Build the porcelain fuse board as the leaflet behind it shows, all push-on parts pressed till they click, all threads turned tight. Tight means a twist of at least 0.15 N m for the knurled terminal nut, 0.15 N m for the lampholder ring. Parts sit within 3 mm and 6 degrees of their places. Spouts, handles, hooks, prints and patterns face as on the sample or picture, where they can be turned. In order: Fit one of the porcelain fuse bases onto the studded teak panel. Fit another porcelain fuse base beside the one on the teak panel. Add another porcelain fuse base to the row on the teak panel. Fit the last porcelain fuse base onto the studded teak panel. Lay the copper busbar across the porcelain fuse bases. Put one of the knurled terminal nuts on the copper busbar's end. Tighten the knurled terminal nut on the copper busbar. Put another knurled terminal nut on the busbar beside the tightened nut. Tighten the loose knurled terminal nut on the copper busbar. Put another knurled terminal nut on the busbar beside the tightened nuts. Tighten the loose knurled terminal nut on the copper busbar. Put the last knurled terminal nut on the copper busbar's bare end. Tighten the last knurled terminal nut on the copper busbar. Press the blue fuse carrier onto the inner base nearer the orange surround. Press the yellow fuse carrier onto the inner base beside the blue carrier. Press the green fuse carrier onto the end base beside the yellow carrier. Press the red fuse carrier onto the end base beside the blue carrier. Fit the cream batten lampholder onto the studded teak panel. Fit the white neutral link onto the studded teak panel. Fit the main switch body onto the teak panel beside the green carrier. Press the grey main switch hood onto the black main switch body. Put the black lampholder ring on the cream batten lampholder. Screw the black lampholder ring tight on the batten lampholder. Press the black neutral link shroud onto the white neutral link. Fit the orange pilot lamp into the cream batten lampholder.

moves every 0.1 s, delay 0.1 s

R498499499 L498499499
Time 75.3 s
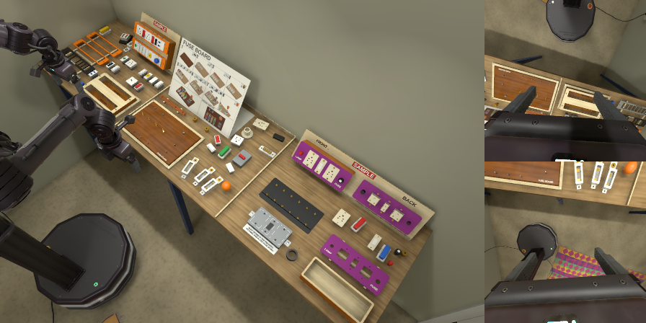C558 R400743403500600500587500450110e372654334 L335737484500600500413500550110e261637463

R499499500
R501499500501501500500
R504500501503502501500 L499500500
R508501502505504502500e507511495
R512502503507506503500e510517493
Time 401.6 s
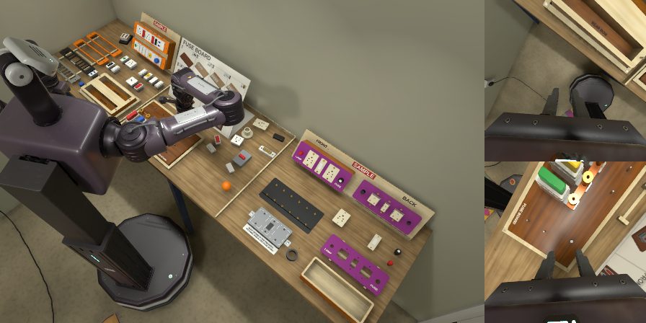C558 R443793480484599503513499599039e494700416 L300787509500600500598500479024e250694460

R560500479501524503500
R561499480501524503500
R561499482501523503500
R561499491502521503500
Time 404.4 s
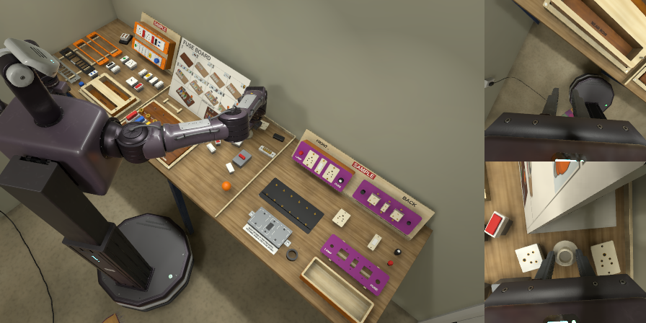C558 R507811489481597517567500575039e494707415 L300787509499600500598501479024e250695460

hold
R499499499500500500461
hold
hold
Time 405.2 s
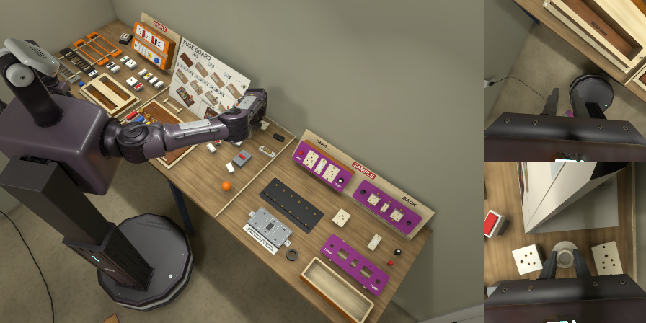C558 R507812489481597518567499575029e494707415 L300787509499600500598501479024e250695460

hold
hold
hold
R500498499
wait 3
R499488499
R499476499
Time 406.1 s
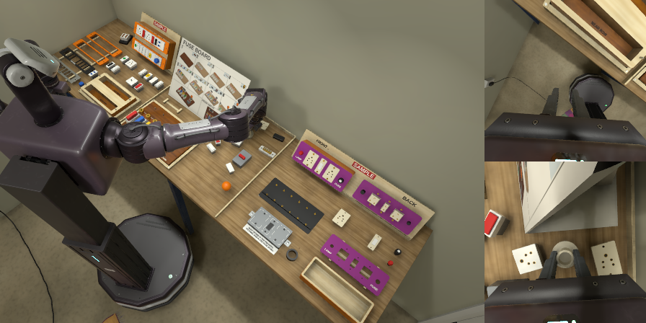C558 R507811489481597518567500575029e494707414 L300787509499600500598501479024e250695460

R499469499
R497468496
R489466488
R479466477
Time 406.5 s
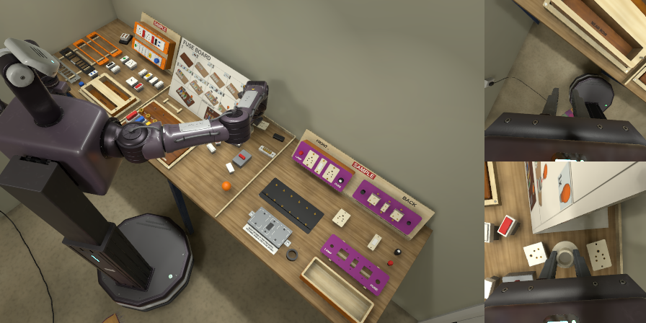C558 R506798488481597518567499574029e496702407 L300787509499600500598501479024e250695460

R468478464
R458492458
R448499466
R440499480
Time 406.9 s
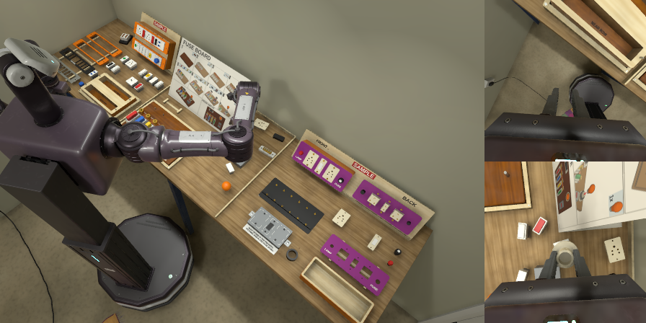C558 R491790473482597518567499574029e496703388 L300787509499600500598501479024e250695460

R437500499
R438500514e502496527
R438500522e501493542 Le501497501
R439499523e497494548
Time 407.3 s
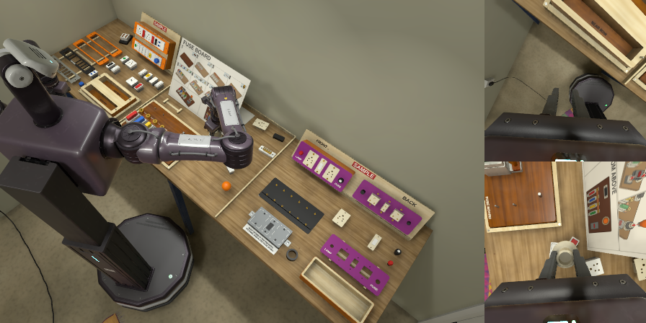C558 R464791474481597518567499574029e497701396 L300787509499600500598501479024e250694461

R440499522e494496551
R442501520e490496553
R453511516e488502547
R468521512
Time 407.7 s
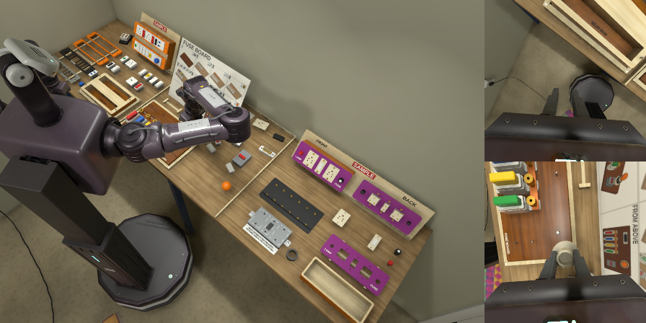C558 R439791484481597518567499575029e493700418 L300787509499600500598501479024e250694460

R485526505
R496524501
R501514499
R501504498
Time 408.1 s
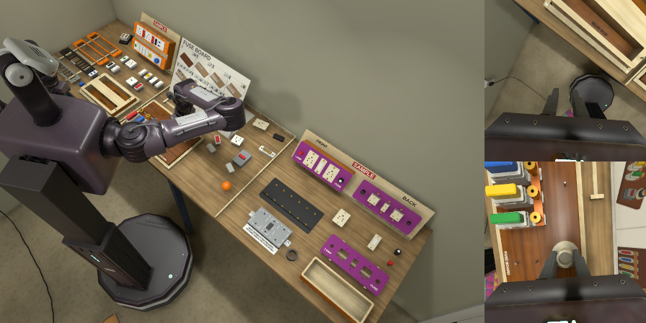C558 R433802487481597517567500575029e491704423 L300787509499600500598501479024e250695460

hold
R500499499
hold
hold
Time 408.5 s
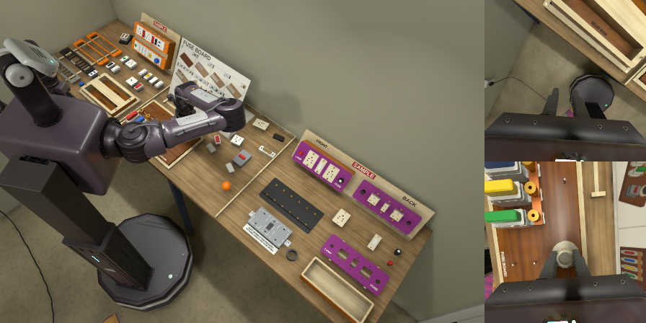C558 R433802487481597518567499575029e491704423 L300787509499600500598501479024e250695460

R501499499
R501499499
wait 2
R500500500
R500501500
R500505499
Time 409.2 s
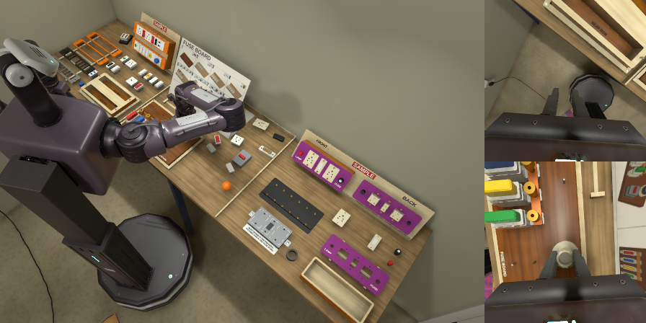C558 R433803487481597518567499575029e491705423 L300787509499600500598501479024e250695460

R500507498
R500505499
R500501499
R501500499500500500500
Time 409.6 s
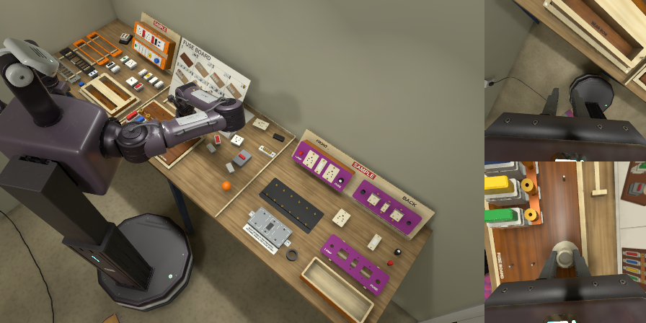C558 R433805487481597518567500575029e491705424 L300787509499600500598501479024e250695460

hold
hold
R501503499
R501507499
R500510498
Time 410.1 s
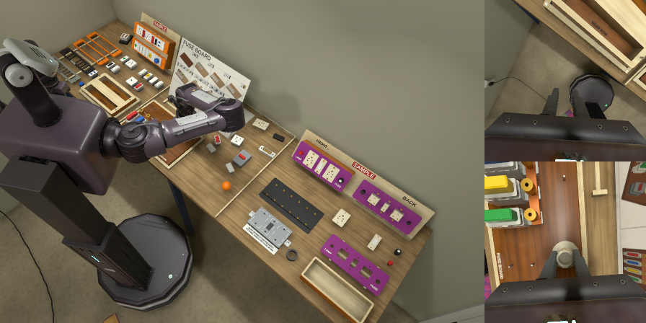C558 R433806487481597517566500575029e491706424 L300787509500600500598501479024e250694460

R501512497
R501515496
R501515495
R501515495
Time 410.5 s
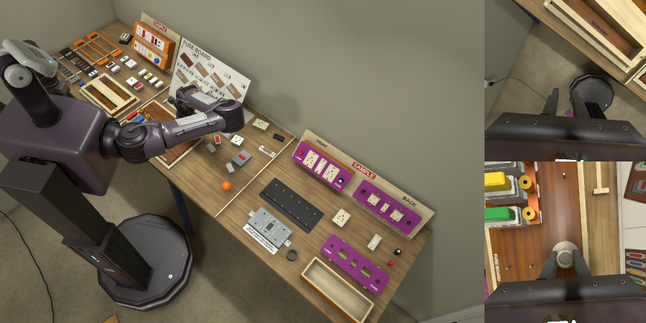C558 R433807487480596518567499575029e490707424 L300787509500600500598500479024e250694461

R501514495
R501507497
R501500499e498496505
R501498499
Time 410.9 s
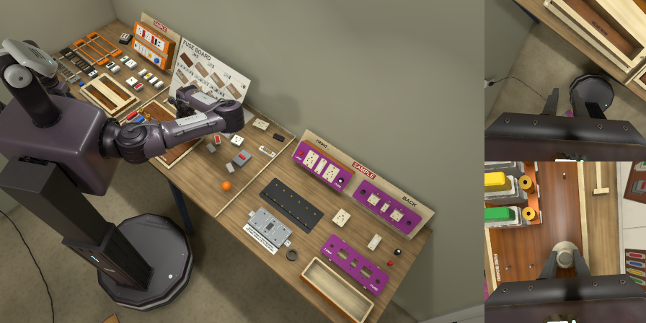C558 R433807487480596518567499575029e491706424 L300787509499600500598501479024e250695461

hold
hold
hold
hold
